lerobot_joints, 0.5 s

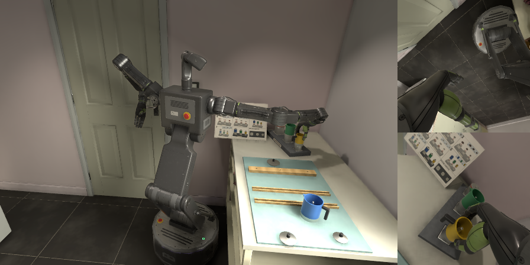R joints 59 83 -59 41 125 -83 -85, 369 -669 127, 1 0 -100, 78 62 1, 47, tips 15 16 124, 24 78 126, 6 78 125, -10 43 56, -22 42 51. L joints 16 133 -61 138 115 -70 31, 25 379 162, -88 -37 -30, -21 -25 94, 96, tips 15 12 123, 21 -106 124, 4 -106 125, -13 -107 122, -28 -104 102. Torso joints 459. Base. Camera -1175 -651 785, 82 39 -42, 44 -90 2
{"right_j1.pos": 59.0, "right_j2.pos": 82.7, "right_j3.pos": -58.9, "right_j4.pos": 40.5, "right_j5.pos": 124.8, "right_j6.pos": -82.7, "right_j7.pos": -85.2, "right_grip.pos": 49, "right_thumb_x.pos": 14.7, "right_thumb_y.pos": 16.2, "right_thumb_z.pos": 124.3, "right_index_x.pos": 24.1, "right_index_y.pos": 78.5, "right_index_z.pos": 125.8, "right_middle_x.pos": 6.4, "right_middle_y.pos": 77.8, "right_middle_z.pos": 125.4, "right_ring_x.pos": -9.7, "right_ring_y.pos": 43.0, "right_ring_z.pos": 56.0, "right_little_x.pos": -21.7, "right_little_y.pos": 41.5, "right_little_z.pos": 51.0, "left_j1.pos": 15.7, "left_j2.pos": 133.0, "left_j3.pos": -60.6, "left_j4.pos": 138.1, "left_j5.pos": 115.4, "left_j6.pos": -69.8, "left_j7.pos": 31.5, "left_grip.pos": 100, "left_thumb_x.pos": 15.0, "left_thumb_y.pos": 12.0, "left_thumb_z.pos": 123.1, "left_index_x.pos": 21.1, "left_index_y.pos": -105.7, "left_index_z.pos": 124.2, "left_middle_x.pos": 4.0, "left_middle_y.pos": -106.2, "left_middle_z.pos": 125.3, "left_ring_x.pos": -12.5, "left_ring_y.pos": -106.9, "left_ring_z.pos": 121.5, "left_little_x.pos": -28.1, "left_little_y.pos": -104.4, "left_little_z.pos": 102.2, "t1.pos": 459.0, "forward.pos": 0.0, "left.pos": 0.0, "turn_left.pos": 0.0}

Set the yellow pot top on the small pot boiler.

{"right_j1.pos": 47.6, "right_j2.pos": 97.9, "right_j3.pos": -63.9, "right_j4.pos": 67.3, "right_j5.pos": 130.9, "right_j6.pos": -50.5, "right_j7.pos": -52.3, "right_grip.pos": 33, "right_thumb_x.pos": 16.2, "right_thumb_y.pos": 30.1, "right_thumb_z.pos": 122.4, "right_index_x.pos": 22.1, "right_index_y.pos": 68.5, "right_index_z.pos": 123.8, "right_middle_x.pos": 6.4, "right_middle_y.pos": 71.8, "right_middle_z.pos": 124.3, "right_ring_x.pos": -9.8, "right_ring_y.pos": 43.2, "right_ring_z.pos": 55.8, "right_little_x.pos": -21.2, "right_little_y.pos": 41.1, "right_little_z.pos": 51.5, "left_j1.pos": 15.7, "left_j2.pos": 133.0, "left_j3.pos": -60.6, "left_j4.pos": 138.1, "left_j5.pos": 115.4, "left_j6.pos": -69.9, "left_j7.pos": 31.5, "left_grip.pos": 100, "left_thumb_x.pos": 15.0, "left_thumb_y.pos": 12.0, "left_thumb_z.pos": 123.1, "left_index_x.pos": 21.1, "left_index_y.pos": -105.7, "left_index_z.pos": 124.2, "left_middle_x.pos": 4.0, "left_middle_y.pos": -106.2, "left_middle_z.pos": 125.3, "left_ring_x.pos": -12.5, "left_ring_y.pos": -106.9, "left_ring_z.pos": 121.5, "left_little_x.pos": -28.1, "left_little_y.pos": -104.4, "left_little_z.pos": 102.2, "t1.pos": 459.0, "forward.pos": 0.1, "left.pos": 0.1, "turn_left.pos": 0.0}
